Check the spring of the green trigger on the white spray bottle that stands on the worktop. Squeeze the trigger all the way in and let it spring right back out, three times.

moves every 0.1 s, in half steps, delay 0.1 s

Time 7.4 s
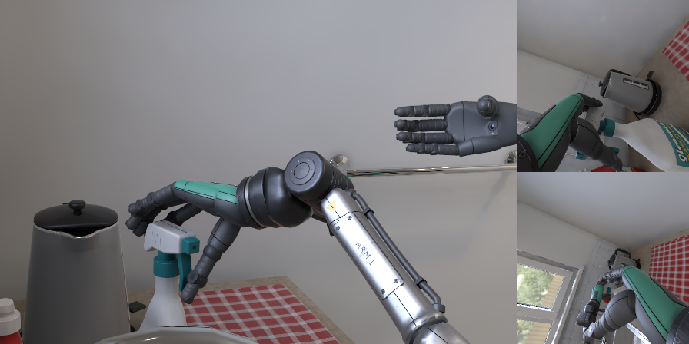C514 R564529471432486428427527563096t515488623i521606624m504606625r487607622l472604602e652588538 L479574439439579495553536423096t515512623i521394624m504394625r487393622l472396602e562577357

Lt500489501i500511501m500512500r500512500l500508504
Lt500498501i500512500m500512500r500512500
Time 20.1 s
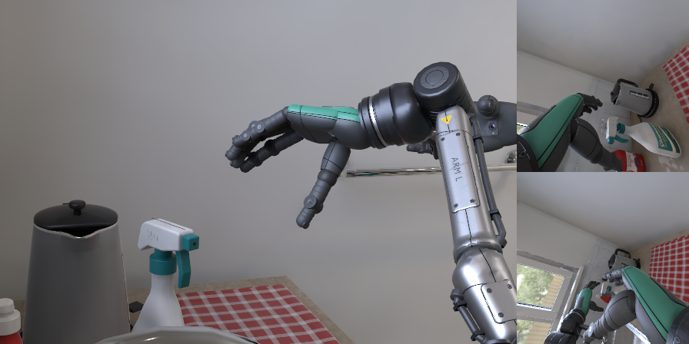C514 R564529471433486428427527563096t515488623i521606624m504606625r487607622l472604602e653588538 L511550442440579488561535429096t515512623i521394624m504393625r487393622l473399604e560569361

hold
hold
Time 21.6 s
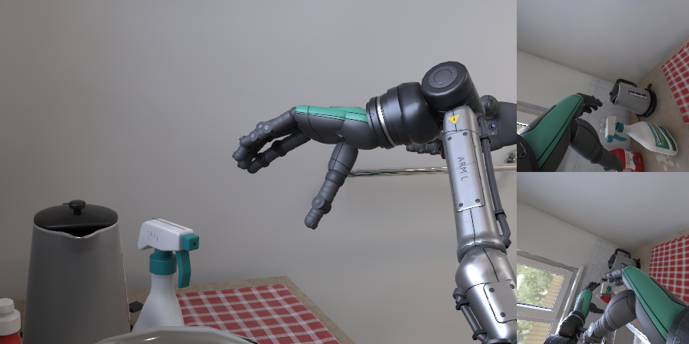C514 R564529471432486428427527563096t515488623i521606624m504606625r487607622l472604602e653588538 L511551442441579488561535429096t515512623i521394624m504393625r487393622l473398604e560569361

hold
hold
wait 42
done
